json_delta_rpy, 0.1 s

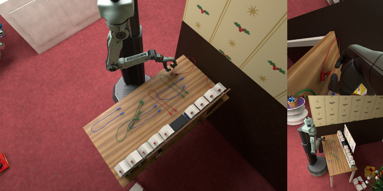R 82 389 53, 54 40 -74, -60 80 0, 10, tips 22 36 129, 24 77 131, 8 53 90, -13 48 80. Base. Camera 920 181 1485, -38 -3 -92, 1 100 -4

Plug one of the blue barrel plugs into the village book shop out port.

{"arm": {"position": {"x": 1.7, "y": 0.7, "z": -0.3}, "rotation": {"roll": -0.8, "pitch": 1.2, "yaw": -1.5}}}
